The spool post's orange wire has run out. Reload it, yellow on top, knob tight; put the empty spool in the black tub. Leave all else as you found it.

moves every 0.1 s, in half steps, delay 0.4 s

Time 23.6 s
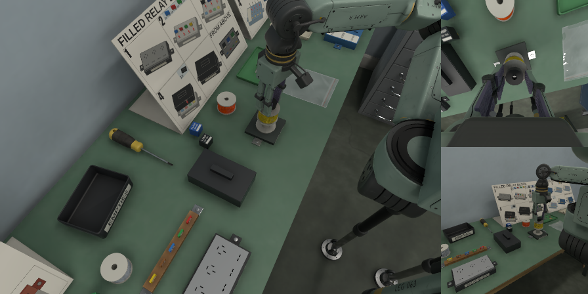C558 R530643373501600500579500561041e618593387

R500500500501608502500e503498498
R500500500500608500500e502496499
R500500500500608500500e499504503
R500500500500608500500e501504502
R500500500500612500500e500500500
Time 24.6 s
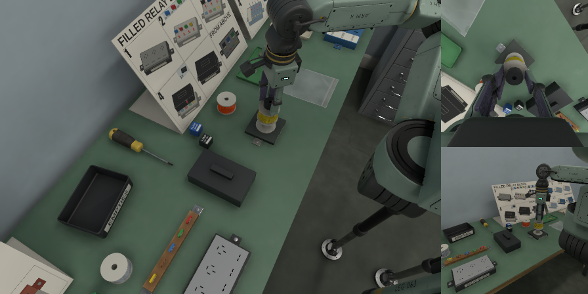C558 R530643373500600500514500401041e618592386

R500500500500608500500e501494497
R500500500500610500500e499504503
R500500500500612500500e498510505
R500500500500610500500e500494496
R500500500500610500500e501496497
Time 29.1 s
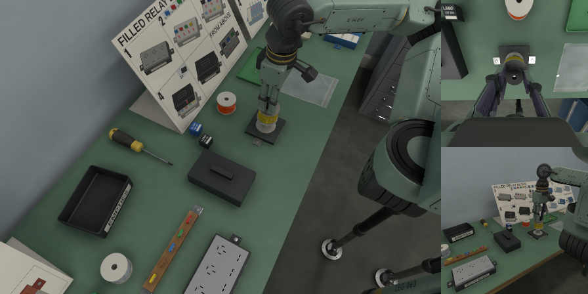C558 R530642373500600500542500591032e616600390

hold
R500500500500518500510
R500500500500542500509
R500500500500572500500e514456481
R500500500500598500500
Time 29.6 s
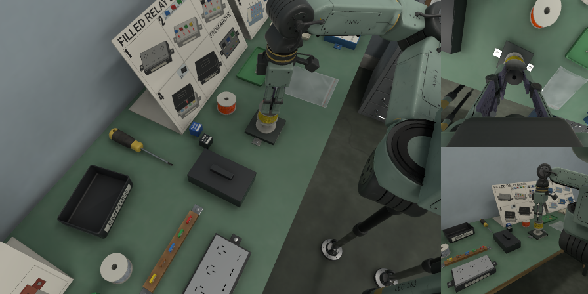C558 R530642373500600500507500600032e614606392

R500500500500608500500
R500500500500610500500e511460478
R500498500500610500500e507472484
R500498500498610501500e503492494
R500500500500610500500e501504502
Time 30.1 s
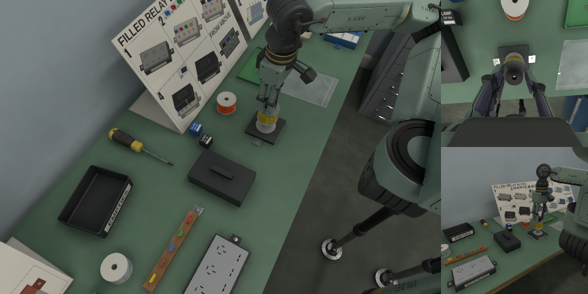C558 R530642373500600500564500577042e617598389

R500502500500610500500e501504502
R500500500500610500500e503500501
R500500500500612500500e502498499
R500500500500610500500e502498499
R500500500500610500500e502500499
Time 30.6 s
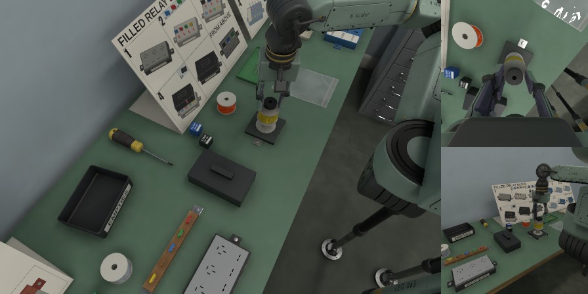C558 R530642373501600500599499484041e618592386

R500500500500608500500e499506503
R500500500502608499500e502498499
R500500500502608499500e501494497
R500500500500608500500e501504502
R500500500500610500500e501510506
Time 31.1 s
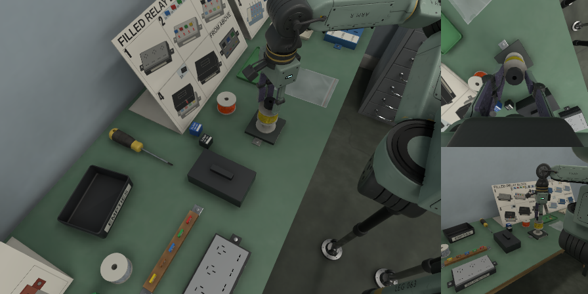C558 R530642373500600499535499406041e618591385

R500500500500610500500e499504503
R500500500500610500500e502500499
R500500500500608500500e502498499
R500500500500608500500e501496497
R500500500502610499500e500498500
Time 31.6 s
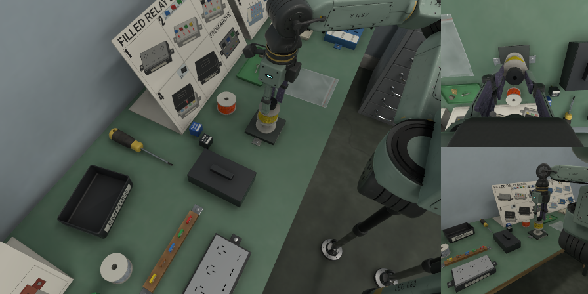C558 R530642373500600500437500423041e618592386

R500500500502610499500e497506504
R500500500500608500500e502498499
R500500500500608500500e503494496
R500500500500602500500e499506503
R500500500500562500500e498514508
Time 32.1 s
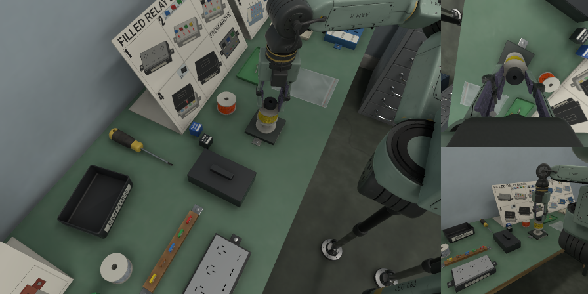C558 R530642373500600500401500516041e618591385

R500500500500522500500
hold
R500500500500500500500
R500500500500496500481
R500500500500480500500
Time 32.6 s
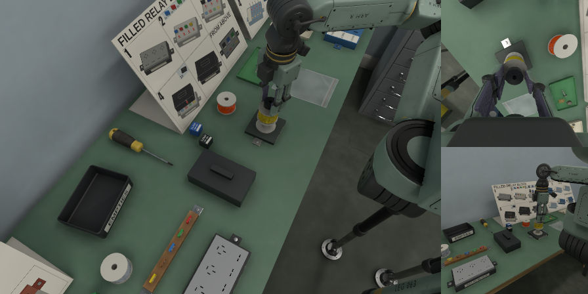C558 R530642373500600500442500581041e618593386

R500500500500460500500
R500500500500432500500
R499500498500408500500
R499500498500400500500e493526513
R499500498500396500500e498502501
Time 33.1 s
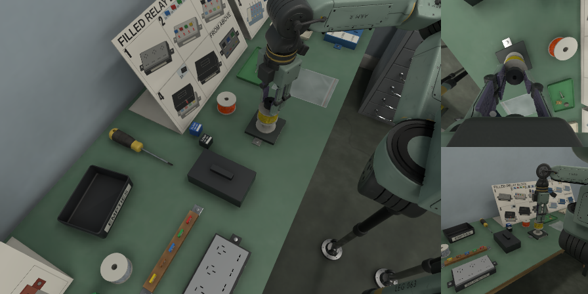C558 R530642373500600500434500575033e618594387

R502500499500396500500e498504501
R502500499500398500500e500502500
R502500499499398498500e497502502
R502500499499398498500e500500500
R502500499500398500500e503488494
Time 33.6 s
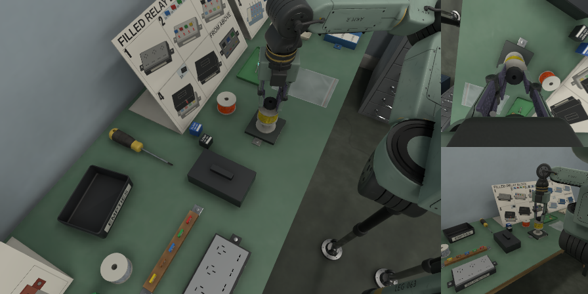C558 R529642373500600500400500498032e616600390

R502500499500398500500e503494496
R502500499499398498500e500498500
R503500501499398498500e500498500
R503500501500396500500e498504501
R503500501500398500500e502500499
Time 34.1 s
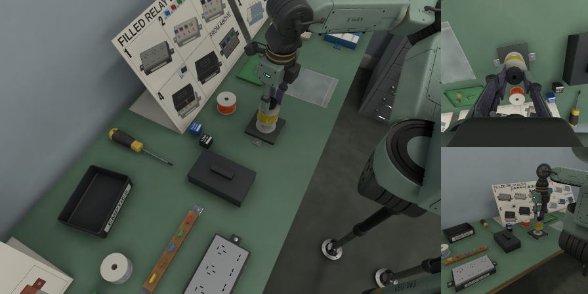C558 R529642373500600500445500416032e616600390

R503500501500398500500e500502500
R501500502500400500500e500500500
R501500502500400500500e500500500
R501500502500398500500e499506503
R501500502500398500500e500500500
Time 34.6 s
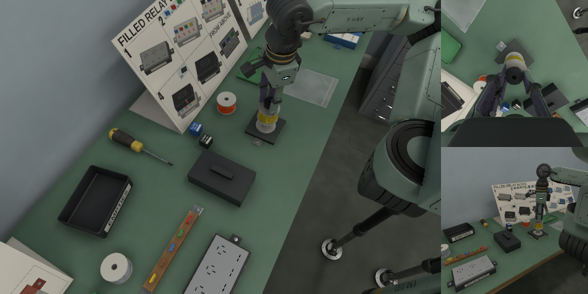C558 R529642373500600500539500408032e616600390

R501500502500400500500e500500500
R501500502500398500500e500500500
R499500503500396500500e497498499
R499500503500398500500e501494497
R499500503500398500500e501494497
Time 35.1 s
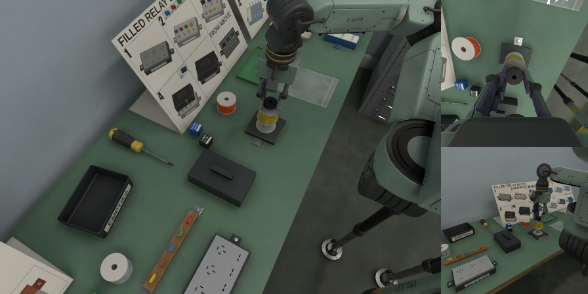C558 R530642373500600499598500478032e616601390

R498500501500398500500e501492497
R498500501500400500500e497506504
R498500501501400502500
R498500501500406500500e486542519
R498500501500442500500
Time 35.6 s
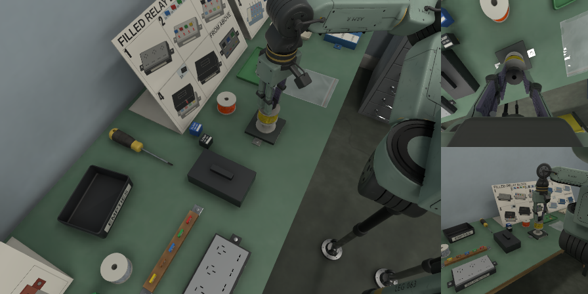C558 R530642373500600499572500569032e616600390

R498500501500480500500
hold
hold
R497500499501520502510
R497500499501544502509
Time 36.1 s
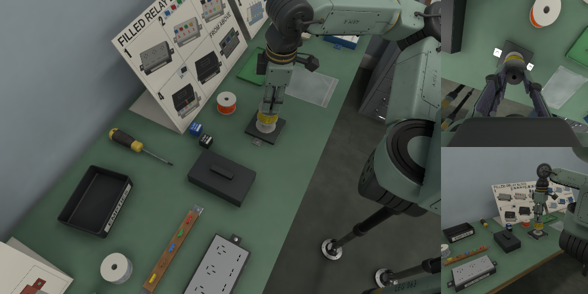C558 R530642373501600500507500600032e614606393

R500500500500570500500
R502500499500592500500e519450476
R500500500500600500500
R500498500498598501500
R500500500498600501500e510474485
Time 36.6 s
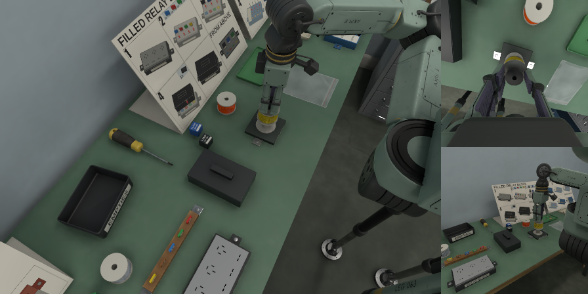C558 R529642373500600500528500596041e614604392

R500500500500600500500e505486493
R500500500500602500500e503494496
R500500500500600500500e502500499
R500500500500602500500e503502501
R500500500500600500500e501504502
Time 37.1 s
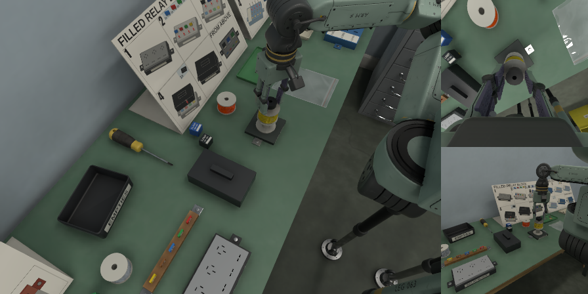C558 R530642373500600499594500533041e618593386

R500500500502602499500e501502502
R500500500502600499500e503492496
R500500500500600500500e502498499
R500500500500602500500e500508504
R500500500500602500500e502500499
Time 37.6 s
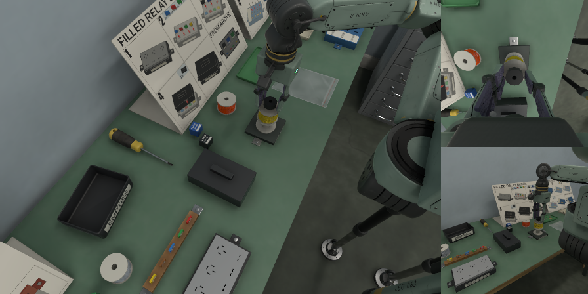C558 R530642373500600499581499441041e618592386

R500500500500600500500e502500499
R500500500500602500500e501496497
R500500500500602500500e502498499
R500500500502602499500e500506504
R500500500500600500500e500502500
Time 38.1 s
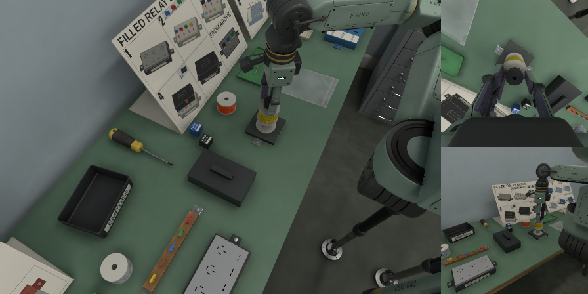C558 R530642373500600500498500400041e618591385

R500500500500600500500e502498499
R500498500500596500500e497510506
R500500500500558500500e496516509
R500502500500520500500
R500500500
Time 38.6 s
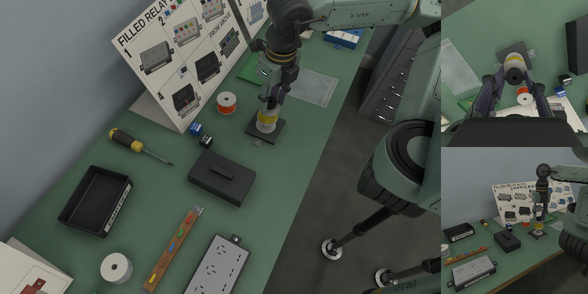C558 R530642373500600499417500445041e618592385

hold
R500500500500496500481
R500500500500480500500
R500500500500458500500
R500500500500432500500
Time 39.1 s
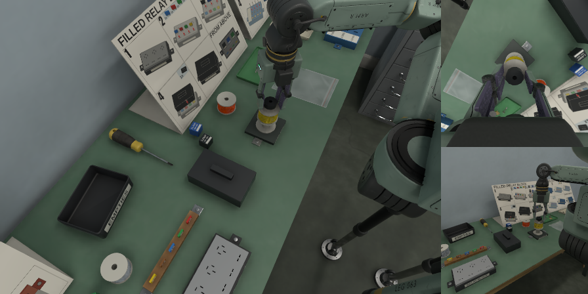C558 R530642373500600499402500478041e618593386

R500500500502410499500e491530517
R500500500500400500500e492522511
R500500500500400500500e500502500
R500500500500400500500e500500500
R500500500500400500500e500500500
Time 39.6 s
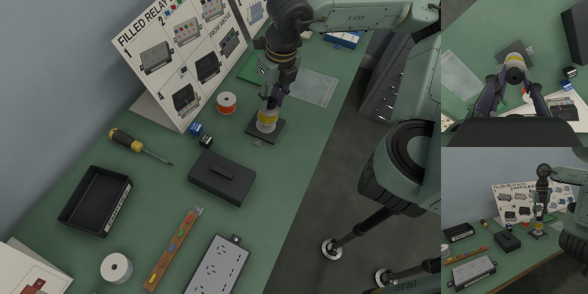C558 R529642373500600500419500441032e617598389

R500500500500398500500e502498499
R501500502500398500500e499506503
R501500502500398500500e500500500
R501500502500396500500e498502501
R500500500500400500500e500500500
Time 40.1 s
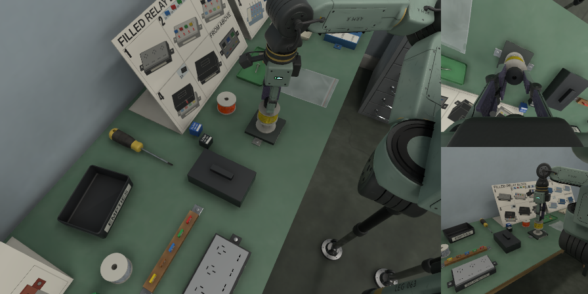C558 R529642373500600500502500400032e616600390

R500500500500402500500e502498499
R501500502500398500500e502498499
R501500502500398500500e501496497
R501500502500398500500e503494496
R500500500500398500500e498502501
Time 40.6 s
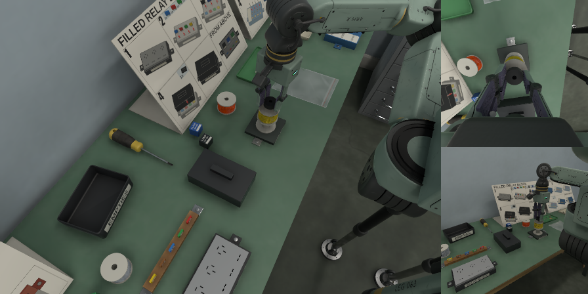C558 R530642373500600500583500445032e616601390

R500500500500398500500e500498500
R500498500500398500500e498502501
R500498500500400500500e498502501
R500498500500400500500e502498499
R500498500500400500500e497504502
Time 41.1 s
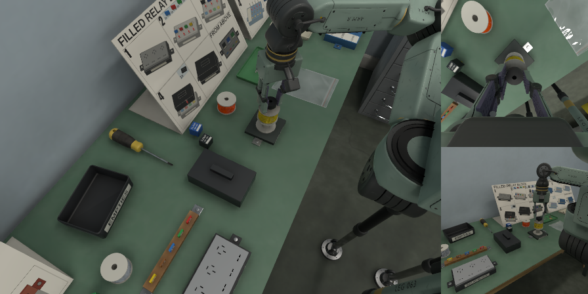C558 R530642373500600500593500537032e616600390

R500498500500404500500
R500500500500442500500
hold
hold
hold
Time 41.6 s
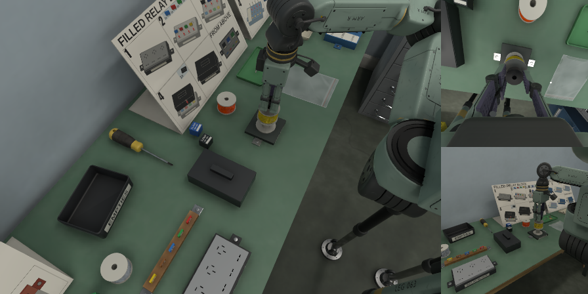C558 R530641373500600500523500597032e616601390

R500478504500506500500e503480494
R506458515500514500500
R519460542500528500500
R531478567500540500500
R537500582500548500500
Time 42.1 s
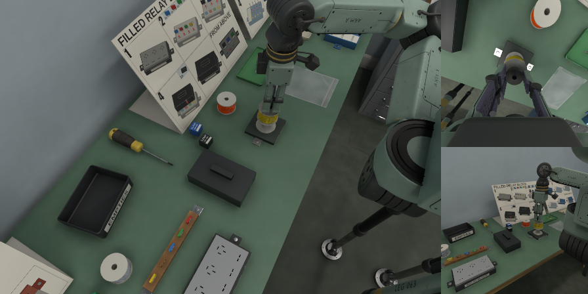C558 R530641373500600500507500600032e615605392

R538522584502552499500e544506480
R532556569502552499500e539512483
R521582546502550499500
R511596524502544499500
R505596509503536501500
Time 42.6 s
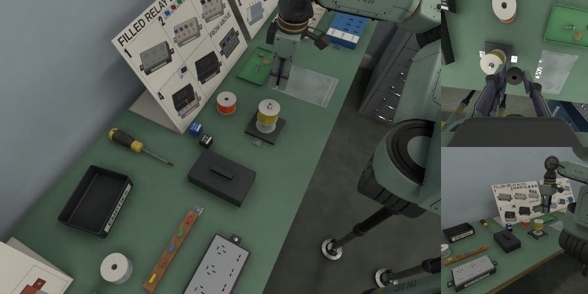C558 R537635389500600499540501592032e621601388

R501582502501522502500
R500564500
R500542500
R499524498
R499510498
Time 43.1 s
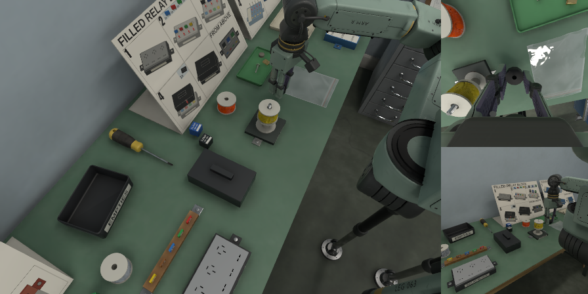C558 R541658398500600500573500569032e629608386

hold
hold
R500502500500500500510
R500502500500500500509
hold
hold
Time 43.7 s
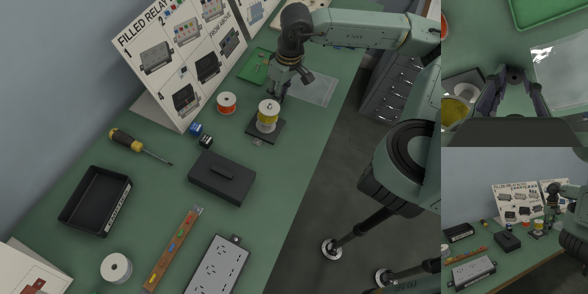C558 R541666398500600500574500568032e630613386

hold
hold
R500472500500500500504
R500444500500500500510
R499420498
R496404493499500498510
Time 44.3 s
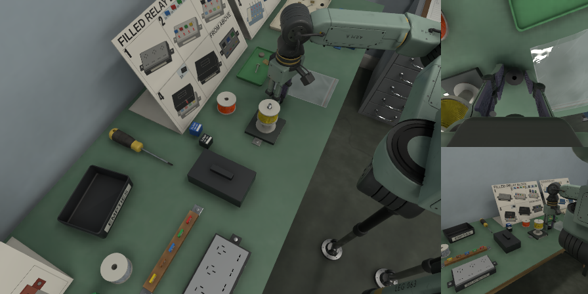C558 R541666397500600500574500568041e630613386

R490398478e481442495
R482408460500500500509e477440492
R471438436
R463470418499500498508
R462502416
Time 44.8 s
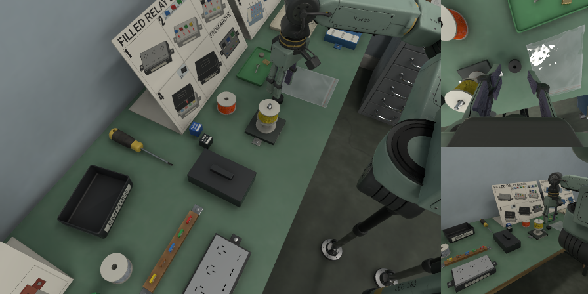C558 R541650397500600500574500568054e628606385

R466526427498500501504e468484509
R479548454
R491560480
R498552497
R500534500
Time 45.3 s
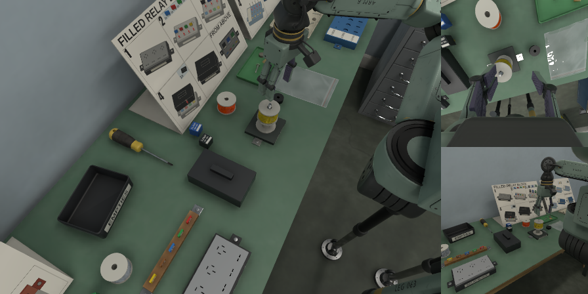C558 R532636379501600500574499568069e620593385

R501516497
hold
R500500500
R500500500500500500474
hold
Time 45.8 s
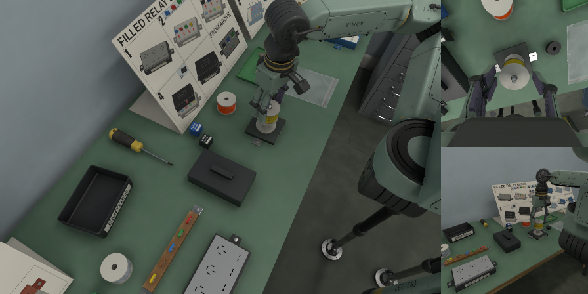C558 R530648373500600500574500568070e618596388

hold
hold
hold
hold
hold
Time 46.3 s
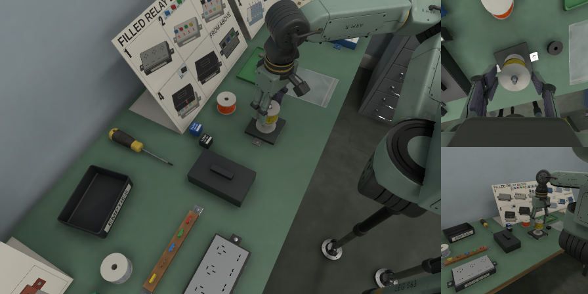C558 R530649373500600500574500568063e618597388

hold
hold
hold
R499474503
R501444502
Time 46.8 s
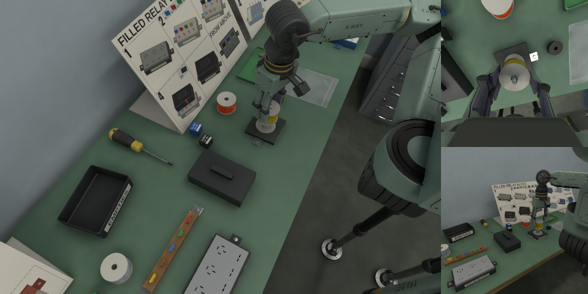C558 R530649373500600500574500568053e618597388

R502426499
R508424502e500466484
R534438508
R566460516500502500500
R590486521500504500500
R600510522e592540455
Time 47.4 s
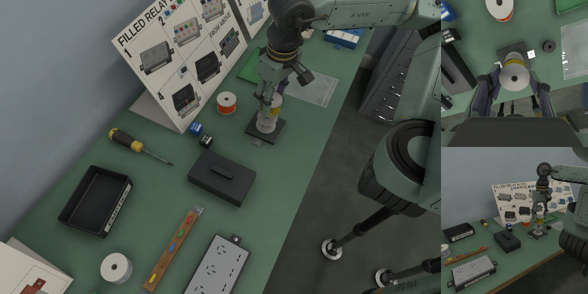C558 R530639373500600500574501568053e618593386

R589544519501502497500e590524440
R568574515e575526446
R542596509499502498500e549546473
R521602504e530556492
R507588501500502500500e516546500
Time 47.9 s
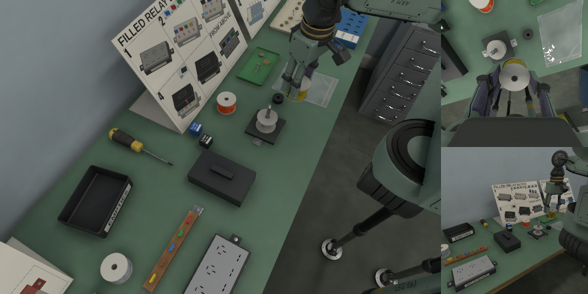C558 R548631377499600500575501567053e635597378

R502568499e508534502
R500546500e505522502
R500528500
hold
R500502500
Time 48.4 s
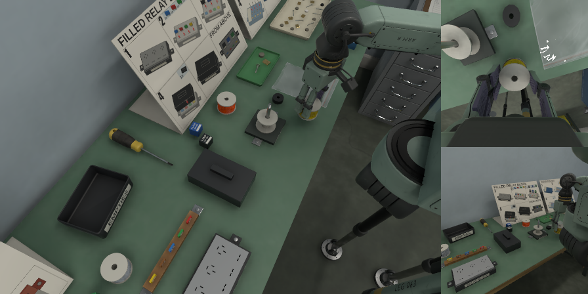C558 R559655379500600499576500565053e647608371

R500500500
hold
R500500500500500500510
hold
hold
hold
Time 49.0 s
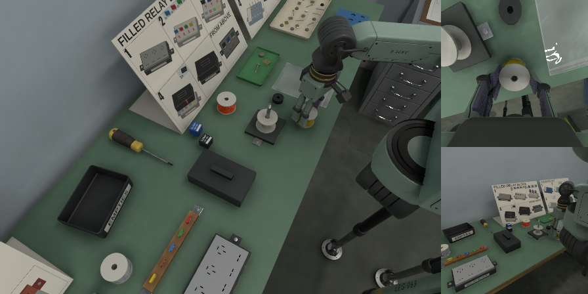C558 R559662379500600500576500565053e648612371

hold
hold
R500476500
R500448500
R496422500
R487410498500500500503
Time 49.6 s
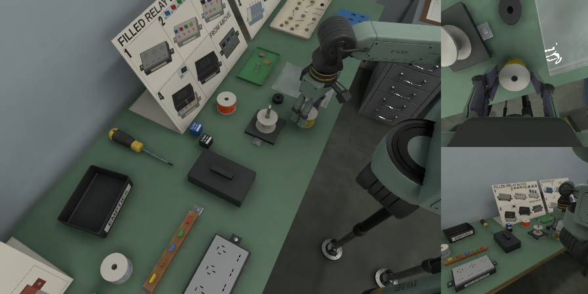C558 R559662379500600500576500565064e648612371

R467414494e462440514
R443426488500500500505e441434526
R419456482e425442538
R406484479e412452543
R409506480e410484553
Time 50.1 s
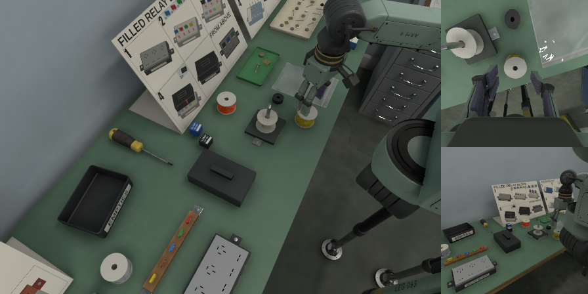C558 R557646379500600500576500565064e645604371

R419526482e417514556
R450552489
R479572496
R497578499
R500572500
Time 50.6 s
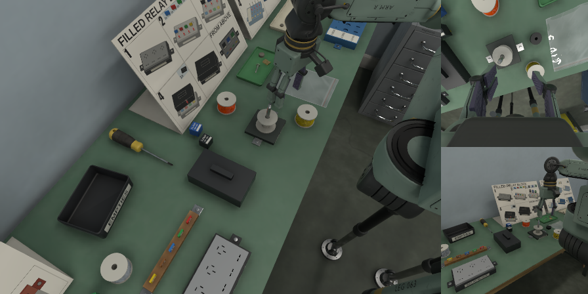C558 R536636375500600500576500565069e625591382

R500556500
R499532498
R502514499
R500504500
hold
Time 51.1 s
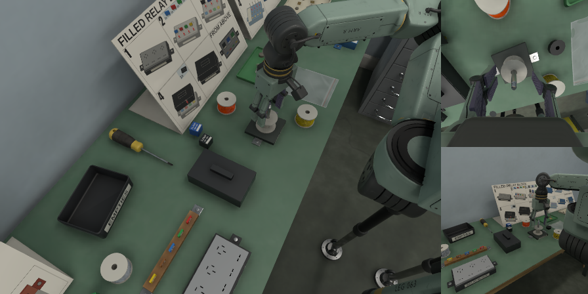C558 R530654373500600500576500565069e618599389

R500500500500500500475
hold
hold
hold
hold
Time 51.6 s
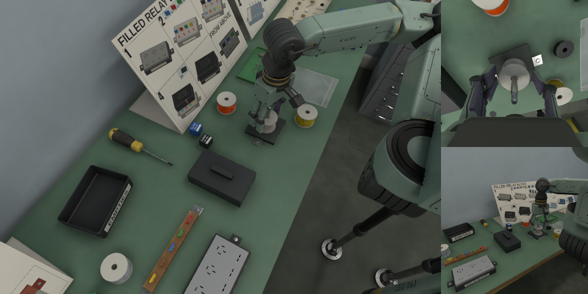C558 R530659373500600500576500565069e618601389

hold
hold
hold
hold
hold
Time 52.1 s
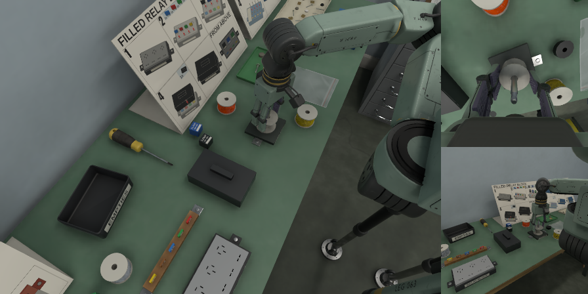C558 R530659373500600500576500565054e618601389

R500474500
R500448500
R500428500e498466488
R498420501e495460487
R500416500
R496418497
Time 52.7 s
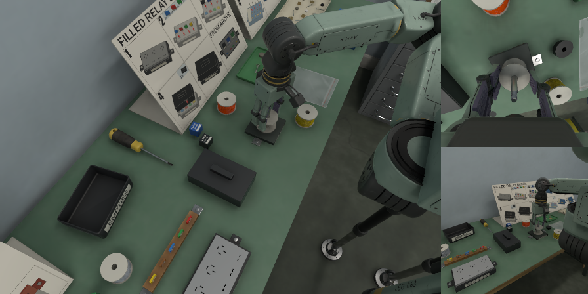C558 R530656373500600500576500565053e618601389

R474438487499498498500e457490513
R450456473e429494524
R427476461499496498500e412478519
R413490450500496500500
R407498449501496502500e393488514
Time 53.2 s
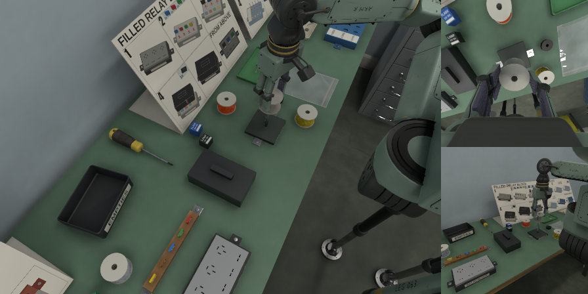C558 R529635373499600500576500565053e617591386

R408500451e389506514
R407502449499498503500
R407502449501496502500
R405500450501496502500e386512493
R407500449499496503500e388522489
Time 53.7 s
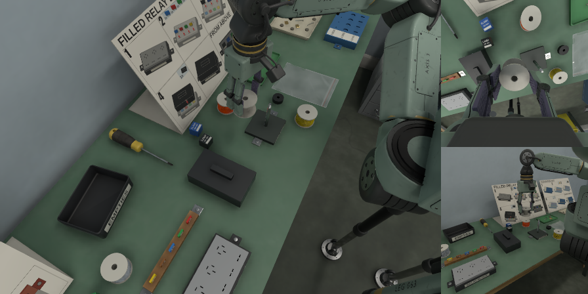C558 R510628362501600500574499568053e592587391

R407504449
R408502451501498502500
R407500449501496502500
R407500449499496503500
R407500449499496503500
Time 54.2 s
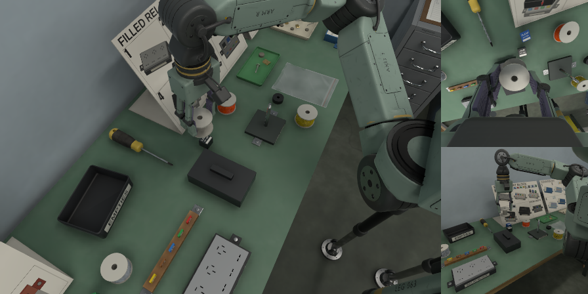C558 R484628348501600500572500570053e561588389

R408502451
R408502451502496503500
R405502450
R405506450501496502500
R407512449499496503500
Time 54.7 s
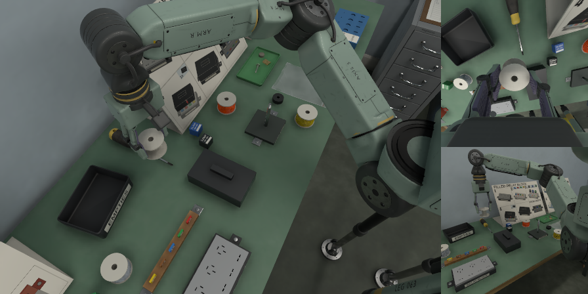C558 R458628334501600499569500572053e535588376

R415530454500496504500
R422548459
R444564474501498502500
R470568487501496502500
R486552496
